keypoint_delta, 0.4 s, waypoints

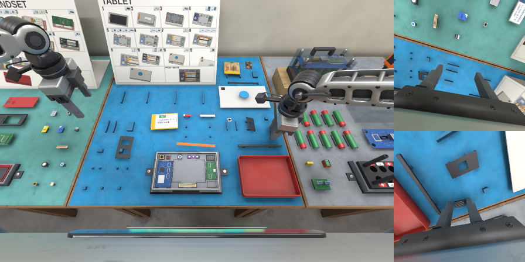R 261 506 311, 0 100 0, 19 0 98, 32. L -351 408 355, 1 100 0, -7 0 100, 75. Base. Head 0 58. Camera 520, 0 85 53, 100 0 0

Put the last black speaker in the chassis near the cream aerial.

R500501500502499512497499489 B500500500 E500499
